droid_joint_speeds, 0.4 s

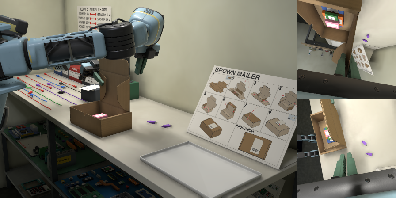R joints 117 31 -89 68 -67 85 -53, 594 -157 252, -2 36 -93, 100 3 -1, 6. L joints 82 36 -62 84 114 -59 -57, 561 65 170, 4 -87 -50, 100 4 1, 8. Torso joints 467. Base. Camera -192 -1213 495, 60 76 -26, 79 -62 1

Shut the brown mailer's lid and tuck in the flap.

[0.22, -0.86, -0.17, -0.55, -0.21, 0.32, 0.30, 1.00, 0.00, 0.00, 0.00, 0.00, 0.00, 0.00, 0.00, 1.00, 0.000, 0.000, 0.000, 0.000]
